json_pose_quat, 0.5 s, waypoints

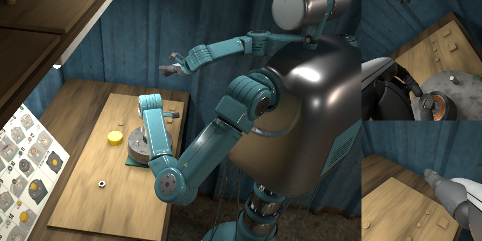R 494 144 214, 16 53 -83, 81 -55 -19, 28, tips 55 104 74, 27 140 101, 4 154 102. L 392 290 133, -1 0 -100, -89 46 0, 12, tips 17 -27 107, 18 -64 108, 6 -44 64. Base. Camera -364 869 962, 56 -54 -63, -65 -76 7
{"right": {"position": [0.494, 0.144, 0.214], "rotation": [0.210, -0.857, -0.426, -0.198], "gripper": 0.028, "thumb": [0.055, 0.104, 0.074], "index": [0.027, 0.140, 0.101], "middle": [0.004, 0.154, 0.102]}, "left": {"position": [0.392, 0.290, 0.133], "rotation": [0.004, 0.521, -0.854, 0.000], "gripper": 0.012, "thumb": [0.017, -0.027, 0.107], "index": [0.018, -0.064, 0.108], "middle": [0.006, -0.044, 0.064]}, "base": [0.000, 0.000, 0.000]}

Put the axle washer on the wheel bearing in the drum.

{"right": {"thumb": [0.056, 0.104, 0.074], "index": [0.027, 0.143, 0.097]}, "left": {"position": [0.393, 0.291, 0.126], "gripper": 0.000, "thumb": [0.017, -0.029, 0.105], "index": [0.018, -0.060, 0.106]}}
